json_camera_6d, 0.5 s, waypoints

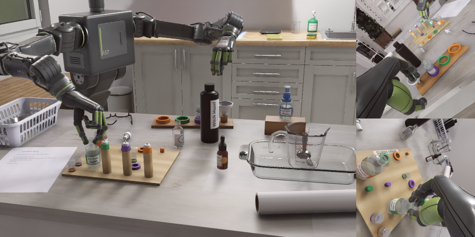R -239 57 1147, 8 100 -2, 98 -8 16, 11, tips 15 33 125, 24 59 126, 6 58 126, -10 40 66, -21 39 59. L 152 -176 1567, -5 99 14, 37 -11 92, 46, tips 15 -16 124, 24 -77 125, 6 -77 125, -10 -41 66, -21 -39 60. Base. Camera 512, -3 -95 -32
{"right": {"position": [-0.239, 0.057, 1.147], "rotation": [-0.156, 0.036, 0.987, 0.985, -0.075, 0.158], "gripper": 0.011, "thumb": [0.015, 0.033, 0.125], "index": [0.024, 0.059, 0.126], "middle": [0.006, 0.058, 0.126], "ring": [-0.010, 0.040, 0.066], "little": [-0.021, 0.039, 0.059]}, "left": {"position": [0.152, -0.176, 1.567], "rotation": [-0.927, -0.097, 0.363, 0.372, -0.108, 0.922], "gripper": 0.046, "thumb": [0.015, -0.016, 0.124], "index": [0.024, -0.077, 0.125], "middle": [0.006, -0.077, 0.125], "ring": [-0.010, -0.041, 0.066], "little": [-0.021, -0.039, 0.060]}, "base": [0.000, 0.000, 0.000]}

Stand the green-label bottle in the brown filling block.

{"right": {"position": [-0.225, 0.029, 1.157], "rotation": [-0.157, 0.036, 0.987, 0.984, -0.074, 0.159], "gripper": 0.000, "thumb": [0.016, 0.048, 0.120], "index": [0.022, 0.051, 0.123], "middle": [0.006, 0.051, 0.122], "ring": [-0.010, 0.040, 0.062], "little": [-0.020, 0.039, 0.056]}, "left": {"position": [0.152, -0.176, 1.567], "rotation": [-0.927, -0.097, 0.363, 0.372, -0.108, 0.922], "gripper": 0.046, "thumb": [0.015, -0.017, 0.124], "index": [0.024, -0.077, 0.125], "middle": [0.007, -0.078, 0.125], "ring": [-0.010, -0.041, 0.066], "little": [-0.021, -0.038, 0.060]}, "base": [0.000, 0.000, 0.000]}
